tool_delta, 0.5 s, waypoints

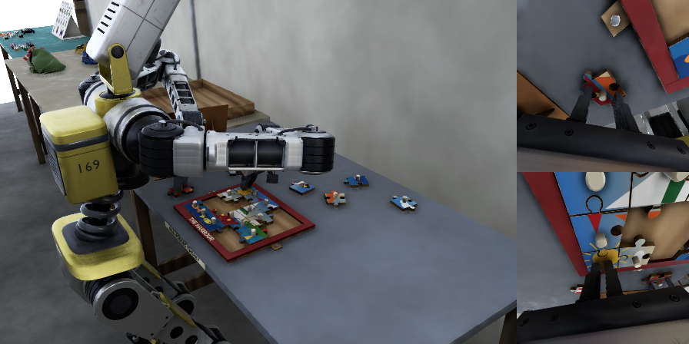R -63 654 1252, -33 87 37, -75 0 -66, 10. L -258 659 1281, -24 97 8, -31 0 -95, 34. Base. Camera 1486, -2 44 90, 100 4 0

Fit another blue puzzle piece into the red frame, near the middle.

R498487459501511500524 L505507460490500463466
